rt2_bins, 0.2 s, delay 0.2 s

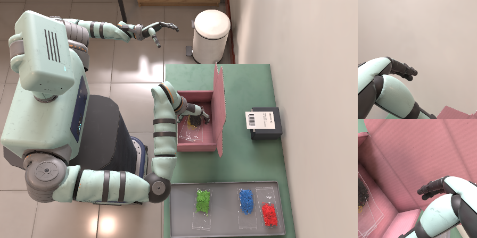R 480 44 161, 3 -19 -98, 100 9 1, 81, tips 13 -11 103, 18 89 104, 3 89 106. L 364 376 216, 72 -69 9, -66 -72 -20, 81, tips 13 10 103, 18 -89 104, 3 -89 105. Camera 440 -356 1152, -1 38 -93, 100 5 1

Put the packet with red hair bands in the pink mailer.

0 128 93 142 129 128 129 0 128 128 128 128 128 128 128 128 128 128 128 128 128 128 128 0 128 128 128 128 128 128 128 128 128
